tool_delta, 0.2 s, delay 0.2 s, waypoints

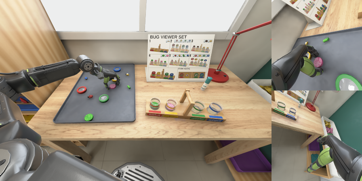R 498 273 -76, 0 100 0, 47 0 88, 96, tips 15 -12 123, 21 106 124, 4 106 125, -13 107 122, -28 104 102. L -150 433 481, 1 100 1, -74 1 -68, 52, tips 15 -13 125, 23 -81 125, 7 -80 125, -10 -40 66, -21 -39 60. Base. Head 20 45. Camera 1193, 0 71 71, 100 0 0

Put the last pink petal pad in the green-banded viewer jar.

R500500500500500499500t500500500i500500500r500500500 L500500500500500499498t500497500i500503500m500502500r500500500l500499499 B500500501
